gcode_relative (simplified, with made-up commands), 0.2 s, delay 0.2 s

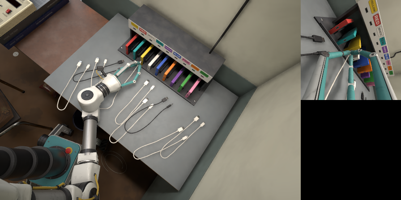R 591 -324 47, 89 -40 -22, -24 -82 52, 2, tips 0 -9 198, 5 2 198, -7 4 199. Base. Camera 180 -464 841, 32 3 -95, 33 -94 8

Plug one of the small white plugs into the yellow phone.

G91 G1 X1.3 Y-0.6 Z0.1 A0.7 B1.7 C-0.2 S0.0
